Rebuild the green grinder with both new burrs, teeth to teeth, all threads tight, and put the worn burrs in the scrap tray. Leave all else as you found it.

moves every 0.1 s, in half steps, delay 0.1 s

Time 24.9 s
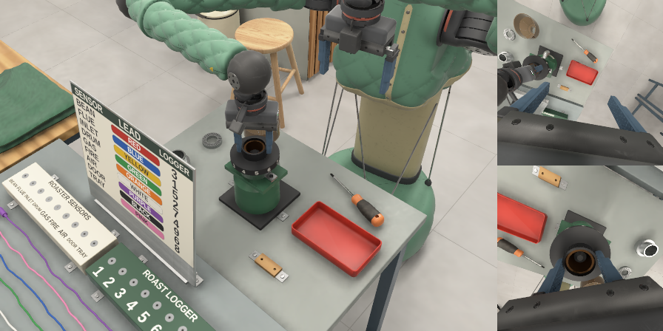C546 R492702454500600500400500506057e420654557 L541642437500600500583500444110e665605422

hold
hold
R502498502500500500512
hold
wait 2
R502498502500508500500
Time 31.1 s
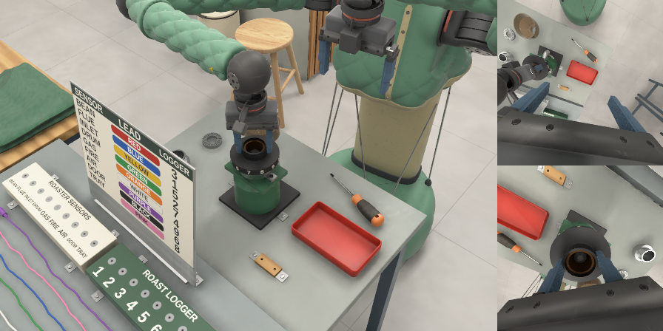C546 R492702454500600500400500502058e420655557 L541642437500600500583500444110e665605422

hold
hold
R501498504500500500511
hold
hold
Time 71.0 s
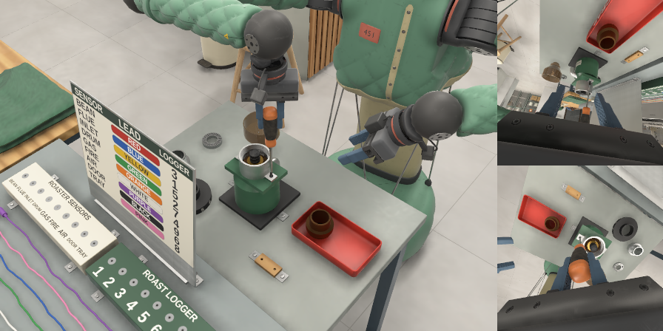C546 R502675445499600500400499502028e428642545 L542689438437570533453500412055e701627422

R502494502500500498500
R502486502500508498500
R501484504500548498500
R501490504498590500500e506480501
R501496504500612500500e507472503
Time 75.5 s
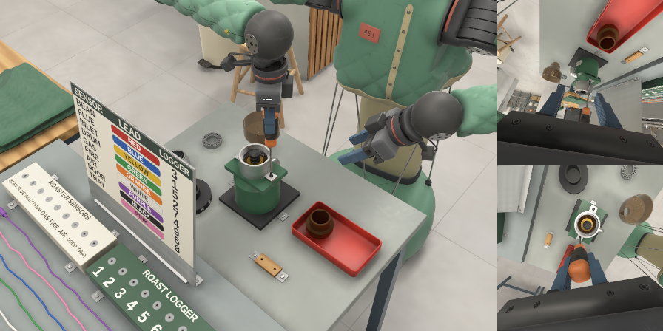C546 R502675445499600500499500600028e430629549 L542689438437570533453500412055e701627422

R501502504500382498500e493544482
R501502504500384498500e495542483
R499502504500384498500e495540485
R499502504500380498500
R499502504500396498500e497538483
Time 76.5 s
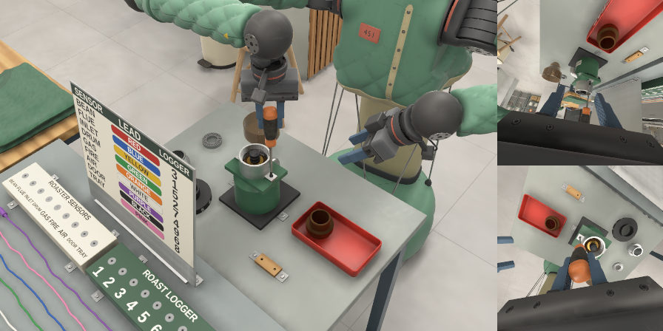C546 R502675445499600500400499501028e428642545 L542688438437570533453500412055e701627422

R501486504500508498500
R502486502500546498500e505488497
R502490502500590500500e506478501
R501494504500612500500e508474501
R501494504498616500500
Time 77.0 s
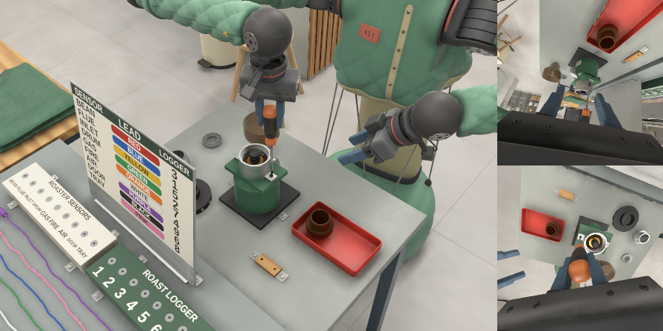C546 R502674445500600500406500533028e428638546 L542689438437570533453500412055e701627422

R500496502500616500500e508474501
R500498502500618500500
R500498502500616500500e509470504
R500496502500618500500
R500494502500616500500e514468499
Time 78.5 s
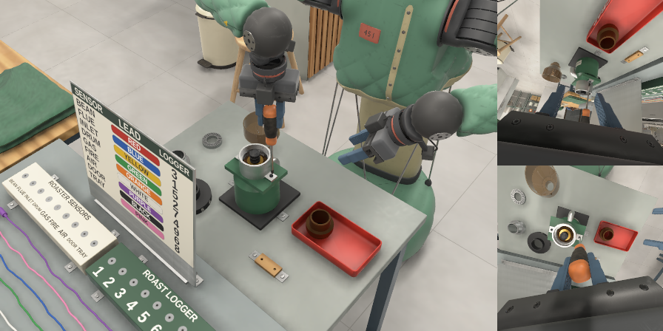C546 R502674445500600500594500465028e438610554 L542689438437570533453500412055e701628422

R499498504500620500500
R499496504500624502500e535452498
R499496504500624502500e537450499
R499496504498610500500
R499502504498568500500
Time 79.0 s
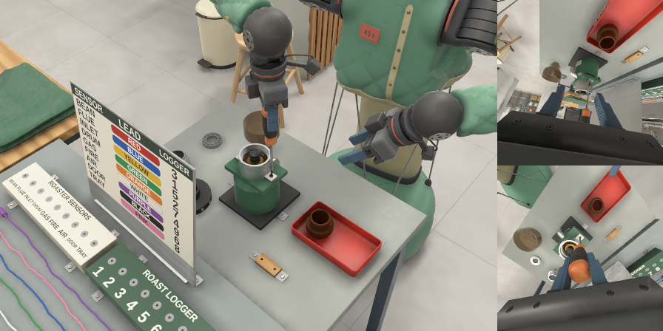C546 R502674445500600500512500401028e446596557 L542688438437570533453500412055e701627422

R497508504500512500500e505504487
R500508502500450500500e488530479
R500504502500402500500e470552476
R502502502500380498500
R500502502501378496500e462566476
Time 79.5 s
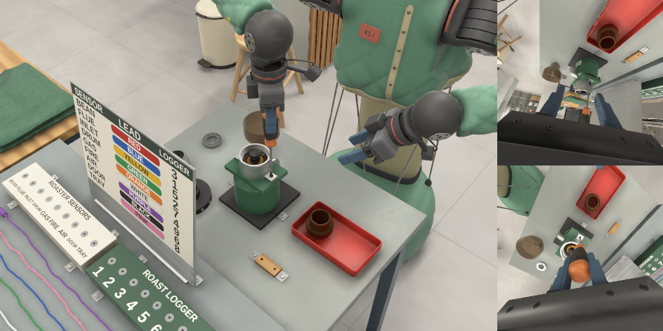C546 R502675445499600500518500402028e446597556 L542689438437570533453500412055e701627422

R502502502500380498500
R502502502498382498500e472560478
R502502502498380498500
R502502502501384496500e475556479
R502502502500382498500
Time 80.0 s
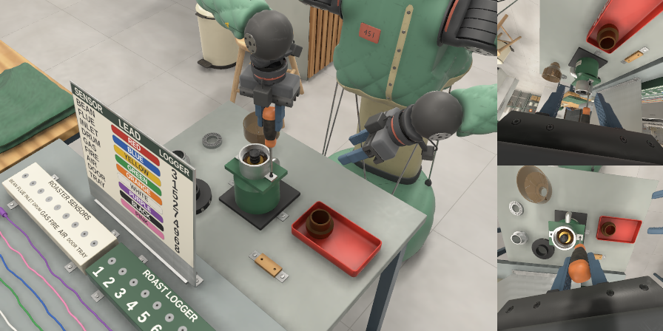C546 R502675445499600500595501469028e438610554 L542689438437570533453500412055e701627422

R503502505498382498500e481552480
R501502504499382496500
R501502504501382496500e486550479
R502502502500380498500
R503502505500382498500e487548481
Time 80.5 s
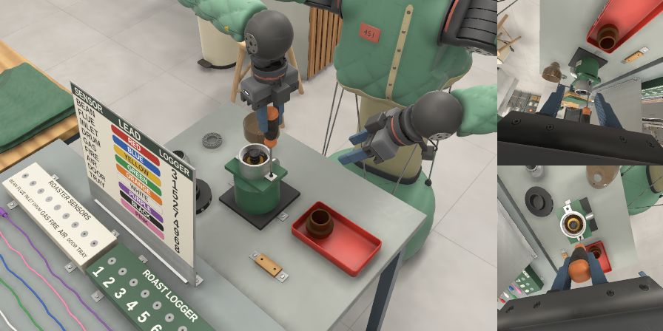C546 R502675445499600500574500567028e433621551 L542689438437570533453500412055e701627422

R501502504500384498500
R501502504500382498500e489546484
R501502504500382498500
R501502504500384498500e491544484
R499502504500384498500e493542482
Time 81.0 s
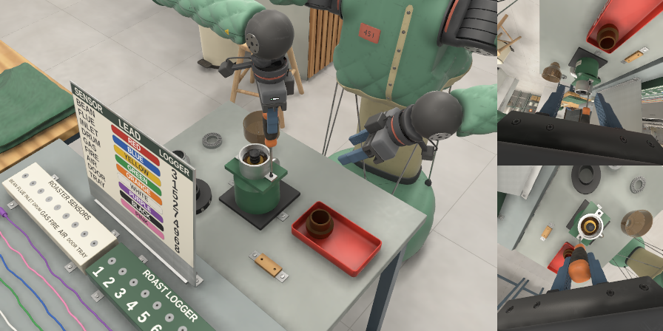C546 R502675445499600500477500597028e430631548 L542689438437570533453500412055e701627422

R499502504500382498500
R499502504500380498500e493546482
R499502504500382498500e494538487
R501502504500396498500
R501502504500440498500
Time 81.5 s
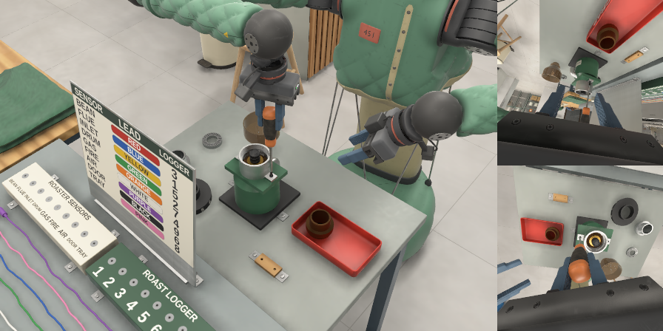C546 R502675445499600500404499528028e428639546 L542689438437570533453500412055e701627422

hold
hold
R502494502
R502486502500508498500
R502484502500548498500e507484497
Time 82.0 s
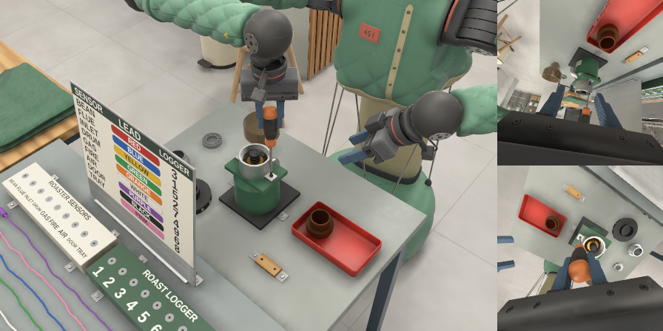C546 R502675445499600500400499501028e428642545 L542689438437570533453500412055e701627422

R501490504500590500500e506476503
R501494504500612500500e507472503
R501496504500616500500
R500496502500618500500e508474501
R500498502500620500500
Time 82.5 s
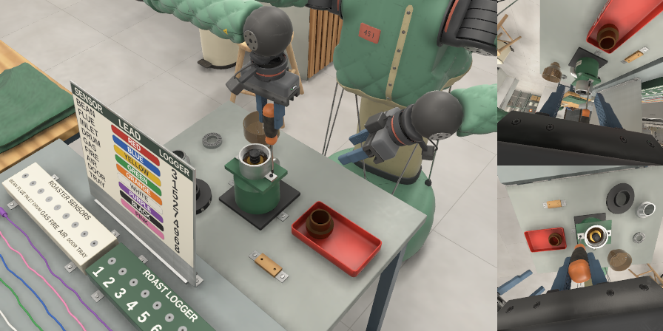C546 R502673445500600500427500568028e429635547 L542688438437570533453500412055e701627422

R500496502500616502500e512468502
R500498502500618500500
R500494502500618500500e514466501
R500496502500618500500
R500496502500618500500e514466501
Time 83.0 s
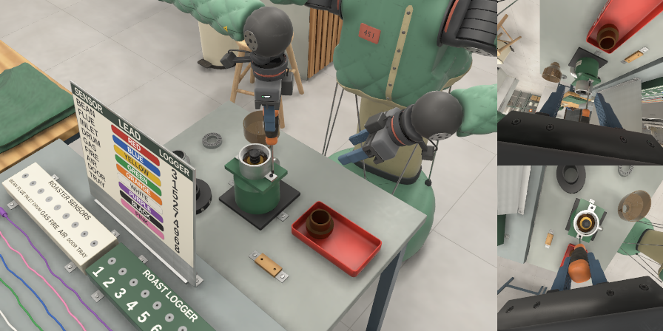C546 R502674445500600500524500597028e431626550 L542688438437570533453500412055e701627422

R500498502500616500500
R498496502500616500500e518466501
R497496504500618500500
R499496504500618500500e520462504
R499496504500616500500
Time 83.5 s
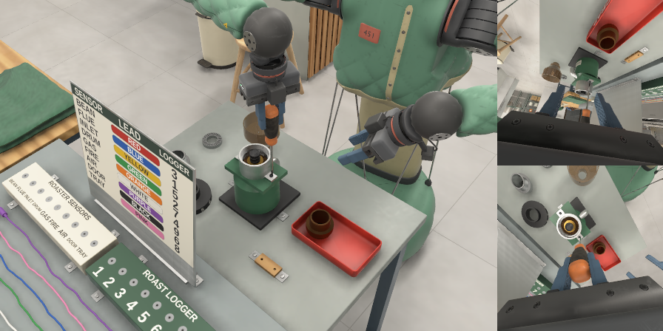C546 R502674445500600500597500526028e435616553 L542689438437570533453500412055e701628422

R499496504500618500500e522460500
R497496504500618500500
R499496504500622500500e530454502
R499498504500624500500
R499496504500622502500e535452500
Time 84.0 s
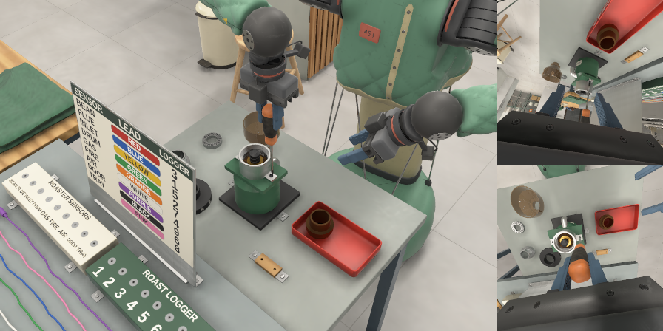C546 R502674445500600501569500427028e441603556 L542689438437570533453500412055e701627422

R499496504500622502500
R499496504498608500500e537458497
R499502504498566500500
R499506504500508500500
R500508502500444500500
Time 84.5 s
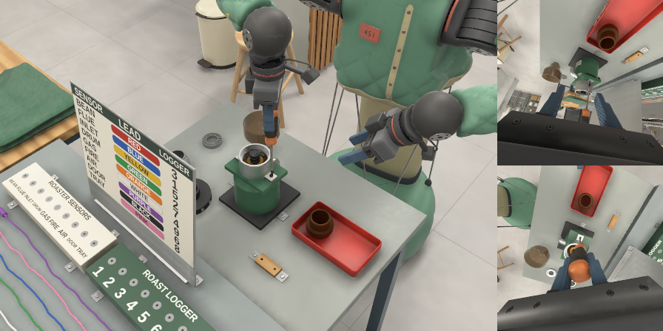C546 R502674445500600500482500402028e449591558 L542689438437570533453500412055e701627422

R498506502500398500500e464558475
R498506502500380500500
R502504502500378498500e464564477
R502504502500380498500e470560478
R502504502500380498500
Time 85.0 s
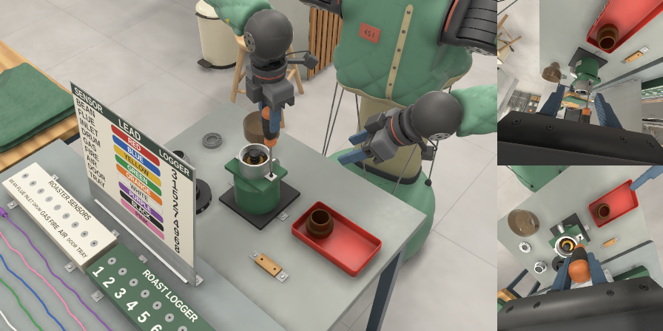C546 R502675445499600500558501419028e442602555 L542689438437570533453500412055e701627422

R502504502500382498500e472560478
R502504502501382496500e475556479
R501504504501380496500
R501504504500382498500e479556480
R501502504500384498500
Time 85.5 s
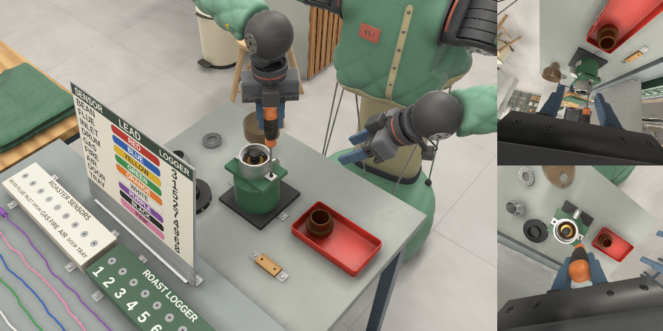C546 R502675445499600500599501513028e436614552 L542689438437570533453500412055e701627422

R501502504500384498500e483550481
R501502504500382498500
R501502504500380498500e485550481
R501502504500380498500e487548481
R501502504500382498500e491542482
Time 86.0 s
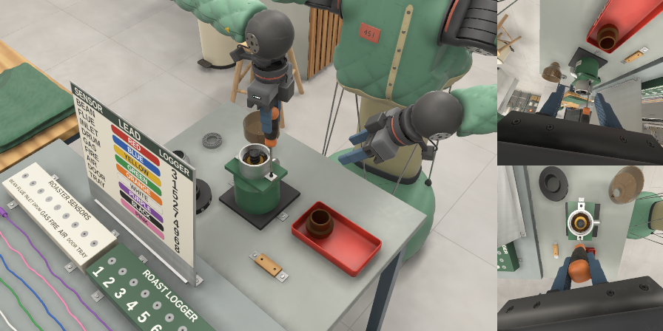C546 R502675445499600500538500592028e432625550 L542689438437570533453500412055e701627422

R501502504500380498500
R501502504500380498500e491548482
R499502504500382498500
R499502504500380498500e490544486
R499502504500382498500
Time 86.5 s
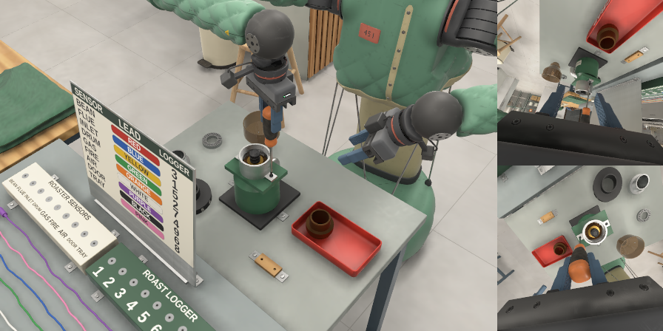C546 R502675445499600500438499579028e429634547 L542689438437570533453500412055e701628422

R499502504500380498500e495540485
R499502504500396498500
R500502502500442498500
hold
hold
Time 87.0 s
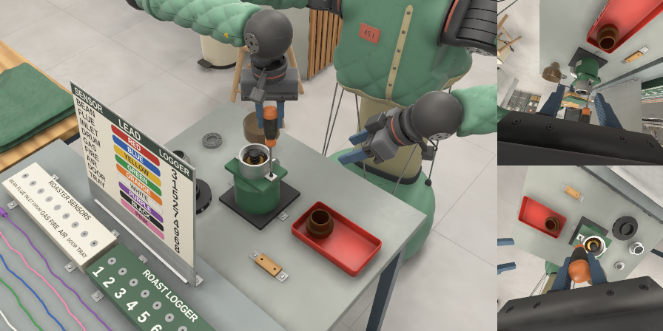C546 R502675445499600500400499503028e428641545 L542689438437570533453500412055e701628422

R501494504
R501486504500506498500
R501484504500546498500e504486499
R502490502500590500500e506474503
R502494502498614500500e507472503
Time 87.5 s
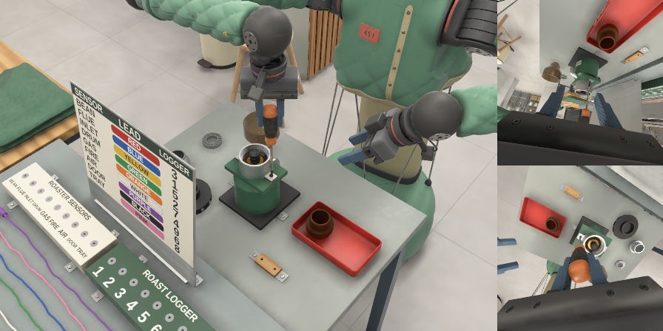C546 R502674445500600501401500514028e428640546 L542689438437570533453500412055e701627422

R502496502500616500500
R500496502500616500500e508474501
R500498502500618500500
R500496502500618500500e512468502
R499496504500616500500
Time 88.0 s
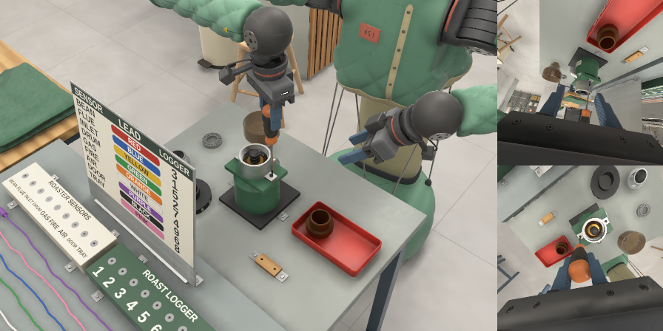C546 R502673445500600500462500593028e430631548 L542688438437570533453500412055e701627422

R500494502500618500500e514466503
R500496502500616500500
R500496502500618500500e514468501
R499498504500618500500
R498496502500618500500e518464501
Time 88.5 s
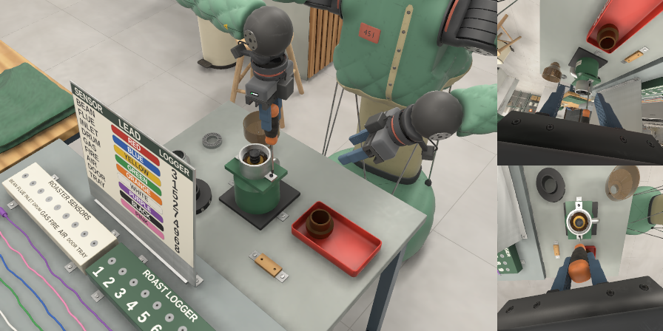C546 R502673445500600500561500579028e433621551 L542689438437570533453500412055e701627422

R498496502500616500500
R500494502500620500500e522460502
R499498504500620500500
R499496504500620500500e524458502
R497496504500620500500
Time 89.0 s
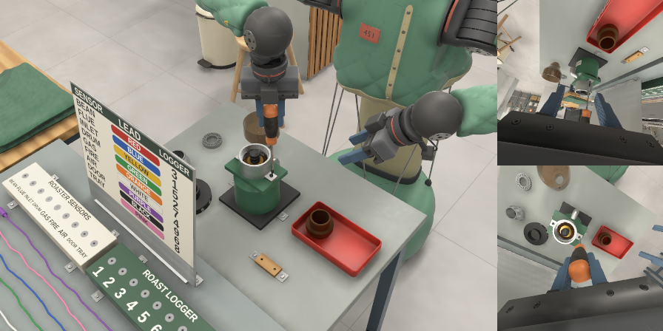C546 R502673445500600500599500485028e438610554 L542689438437570533453500412055e701627422

R497496504500622500500e528456501
R499498504500622500500
R499496504500624500500e536450501
R499496504500624500500
R499496504500608502500e539456497
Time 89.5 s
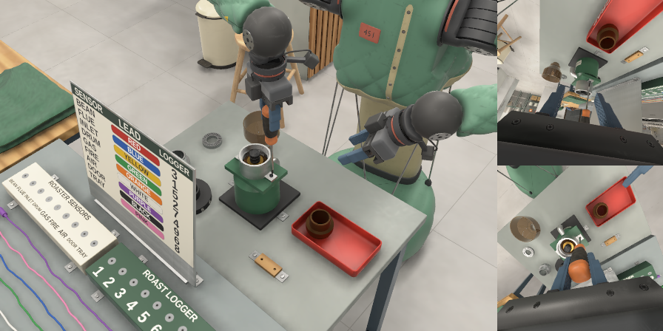C546 R502674445500600501531500405028e445597557 L542689438437570533453500412055e701627422

R499502504500564502500
R499506504498508500500
R499508504498444500500e477538481
R498506502500398500500e464556477
R500506502500378500500
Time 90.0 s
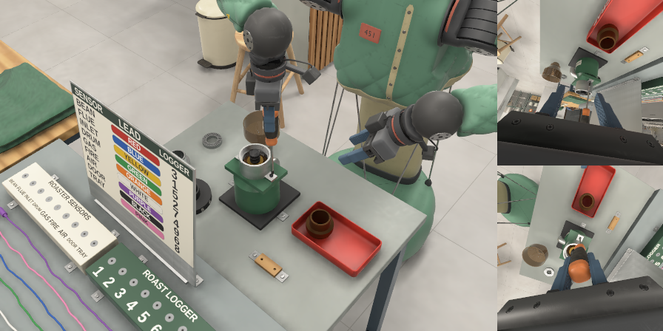C546 R502674445500600500498500400028e448593558 L542688438437570533453500412055e701627422

R502504502500376498500e460568474
R502504502500376498500e466564477
R502504502500376498500e470562476
R502504502501378496500e472562478
R502504502501380496500
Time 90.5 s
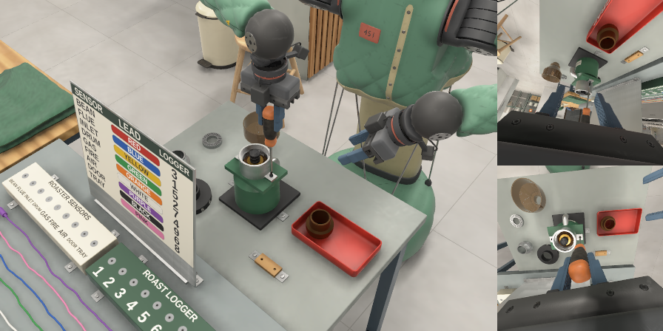C546 R502675445499600500588501452028e440606554 L542689438437570533453500412055e701627422

R501504504500380498500e475558479
R501504504500380498500
R501504504500380498500e479554480
R501502504500382498500e485548481
R501502504500382498500
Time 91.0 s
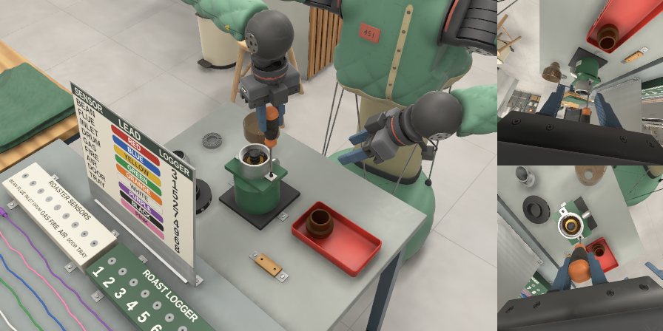C546 R502675445499600500584501554028e434618551 L542689438437570533453500412055e701627422

R501502504500382498500e485550481
R501502504500380498500
R501502504500382498500e489546482
R501502504500382498500
R501502504500380498500e491546482
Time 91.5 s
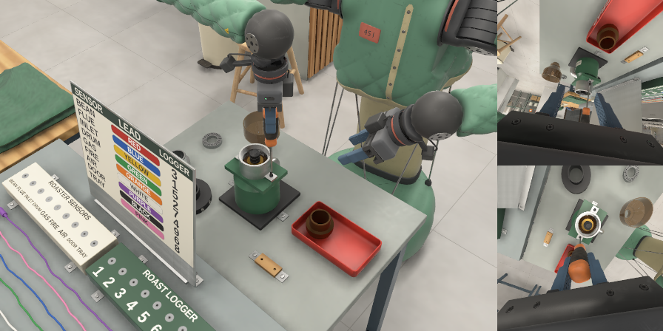C546 R502675445499600500495500600028e431628549 L542689438437570533453500412055e701627422

R499502504500384498500
R499502504500382498500e493542484
R499502504500382498500
R499502504500382498500e495540485
R499502504500404498500
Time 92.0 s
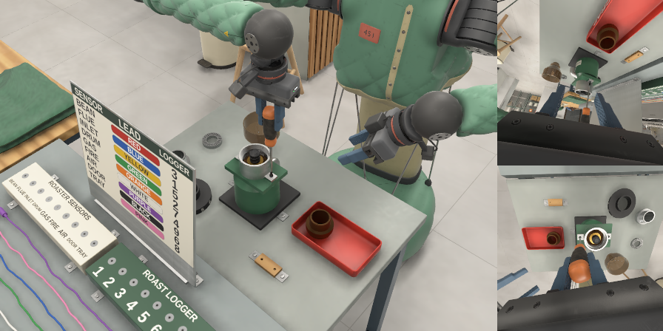C546 R502675445499600500410499544028e429637546 L542689438437570533453500412055e701627422

R501502504498448498500
R501502504498482498500
R502502502
R502502502500500498500
R502498502
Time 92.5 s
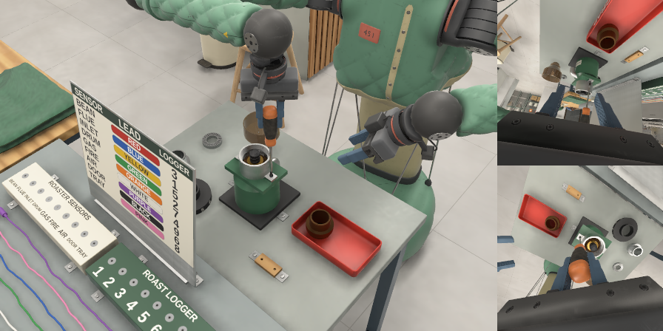C546 R502675446499600500400499501028e428641545 L542688438437570533453500412055e701627422

R502488502
R502484502500522498500e505492495
R501486504498566500500e506480499
R501492504500600500500e506476503
R501496504500614500500e508474501
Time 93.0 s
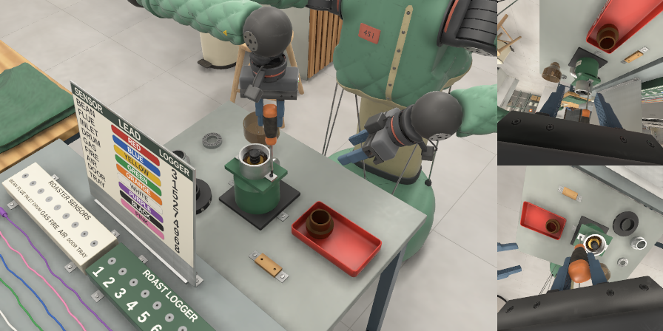C546 R502673445500600500402500522028e428638546 L542689438437570533453500412055e701627422

R500498502500618500500
R500496502500618500500e510472502
R500496502500618500500
R500496502500616500500e512470502
R500496502500618500500
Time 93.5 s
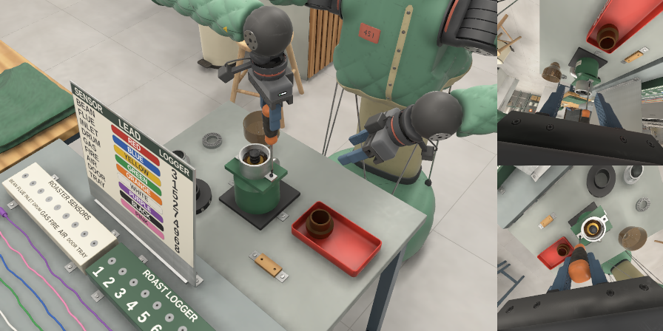C546 R502673445500600500470500595028e430630549 L542689438437570533453500412055e701627422

R500496502500618500500e514466501
R500496502500618500500
R500496502500618500500e516464501
R500498502500620500500
R499496504500618500500e518464501
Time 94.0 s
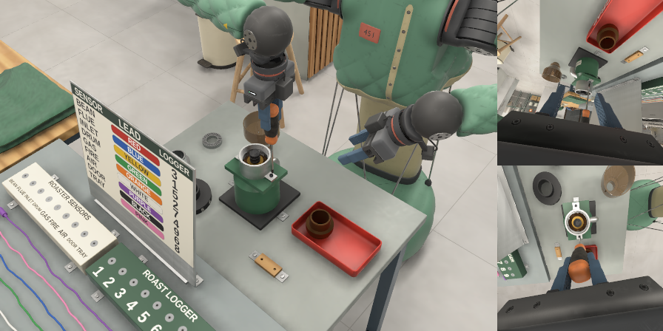C546 R502673445500600500568500573028e433620551 L542689438437570533453500412055e701627422

R497496504500618500500
R497494504500618500500e522460502
R499496504500618500500
R499496504500620502500e526458501
R499498504500622500500e531458500
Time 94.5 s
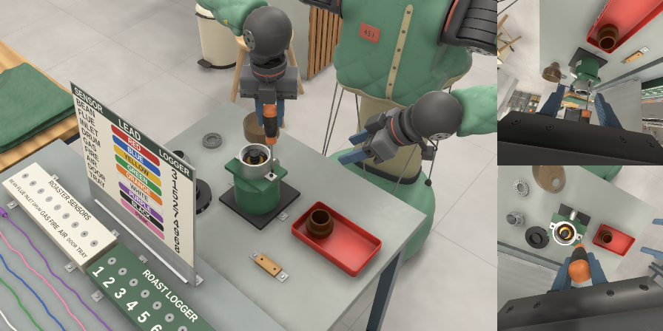C546 R502673445500600500597500477028e438609554 L542689438437570533453500412055e701627422

R500496502500622500500
R497496504500624500500e533456500
R497496504500622500500e537450499
R499496504498624500500
R499500504498594502500e534464494
